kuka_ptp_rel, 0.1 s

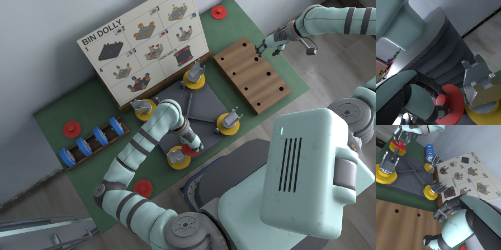R joints 66 104 -82 121 128 -37 -31, 381 -328 190, 0 0 -100, 58 81 0, 35, tips 13 16 104, 20 63 105, 6 64 105. L joints 49 37 -58 112 132 -113 -43, 276 72 99, 0 0 -100, 92 38 0, 15, tips 12 -26 104, 20 -53 105, 5 -53 104. Torso joints 294. Base. Camera 125 196 1089, 22 -15 -96, -57 -82 0

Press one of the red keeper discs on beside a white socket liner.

R: GRIP(34.9)
L: GRIP(0.5)
